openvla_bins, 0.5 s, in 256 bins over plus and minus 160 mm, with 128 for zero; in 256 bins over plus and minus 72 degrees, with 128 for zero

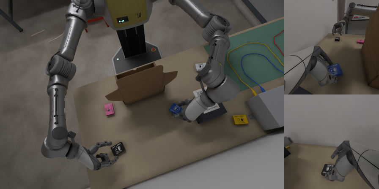R -132 251 680, 71 -12 70, 46 82 -34, 33, tips 13 16 134, 17 85 135, 7 47 80, -11 43 71. L 163 71 718, -31 8 95, 55 -80 24, 23, tips 14 -23 134, 16 -76 135, 7 -48 68, -11 -47 60. Base. Camera 765, -9 -35 -93

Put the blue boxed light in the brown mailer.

129 126 128 128 128 128 81 128 128 128 128 128 128 128 128 128 128 128 128 128 128 128 128 128 128 18 127 128 128 128 128 128 128 128 128 128 128 128 128 128 128
